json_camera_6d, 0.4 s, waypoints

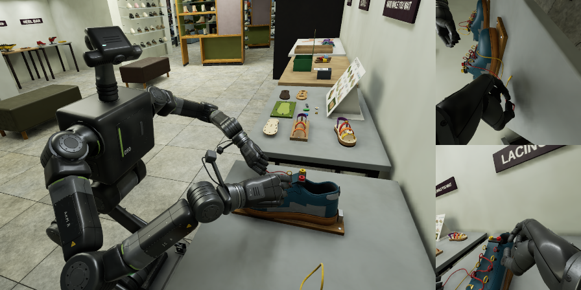R 158 102 692, 52 9 85, 83 -26 -49, 5, tips 18 33 107, 18 62 108, 6 43 74, -10 40 66, -22 39 60. L 192 104 1029, 75 58 32, 0 -48 88, 0, tips 17 -37 106, 19 -53 109, 6 -44 64, -10 -43 57, -22 -42 51. Base. Camera 607, -6 -88 -47
{"right": {"position": [0.158, 0.102, 0.692], "rotation": [-0.177, -0.961, 0.213, 0.834, -0.262, -0.487], "gripper": 0.005, "thumb": [0.018, 0.033, 0.107], "index": [0.018, 0.062, 0.108], "middle": [0.006, 0.043, 0.074], "ring": [-0.010, 0.040, 0.066], "little": [-0.022, 0.039, 0.060]}, "left": {"position": [0.192, 0.104, 1.029], "rotation": [-0.657, 0.665, 0.356, -0.005, -0.476, 0.880], "gripper": 0.000, "thumb": [0.017, -0.037, 0.106], "index": [0.019, -0.053, 0.109], "middle": [0.006, -0.044, 0.064], "ring": [-0.010, -0.043, 0.057], "little": [-0.022, -0.042, 0.051]}, "base": [0.000, 0.000, 0.000]}

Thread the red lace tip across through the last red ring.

{"right": {"position": [0.158, 0.102, 0.692], "rotation": [-0.177, -0.961, 0.213, 0.834, -0.262, -0.487], "gripper": 0.005, "thumb": [0.017, 0.032, 0.106], "index": [0.018, 0.061, 0.108], "middle": [0.006, 0.043, 0.074], "ring": [-0.010, 0.041, 0.066], "little": [-0.021, 0.039, 0.059]}, "left": {"position": [0.198, 0.111, 1.035], "rotation": [-0.927, 0.334, 0.172, -0.007, -0.472, 0.881], "gripper": 0.008, "thumb": [0.017, -0.031, 0.107], "index": [0.018, -0.063, 0.108], "middle": [0.006, -0.044, 0.069], "ring": [-0.010, -0.040, 0.060], "little": [-0.022, -0.041, 0.055]}, "base": [0.000, 0.000, 0.000]}
